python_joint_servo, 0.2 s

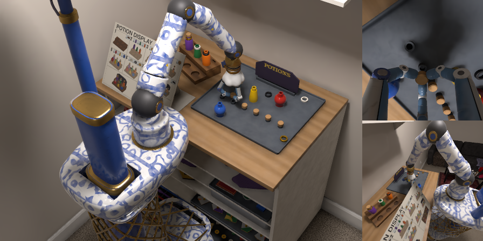R joints -9 39 -21 111 25 33 28, 494 -62 45, 1 0 -100, 54 -84 0, 19, tips 0 -19 132, 14 8 132, -16 9 132. Torso joints 587. Base. Camera -722 -920 1409, 50 49 -71, 64 -76 -7
arm.servo_j([-0.150, 0.687, -0.369, 1.935, 0.441, 0.584, 0.493])
arm.gripper.move(0.019)
arm.move_thumb(0.000, -0.019, 0.132)
arm.move_index(0.014, 0.008, 0.132)
arm.move_middle(-0.016, 0.009, 0.132)
torso.move(0.587)
base.move(0.000, 0.000, 0.000)

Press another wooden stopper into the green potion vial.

arm.servo_j([-0.219, 0.603, -0.417, 1.902, 0.374, 0.707, 0.549])
arm.gripper.move(0.005)
arm.move_thumb(0.000, -0.007, 0.124)
arm.move_index(-0.003, -0.002, 0.119)
arm.move_middle(0.001, -0.001, 0.119)
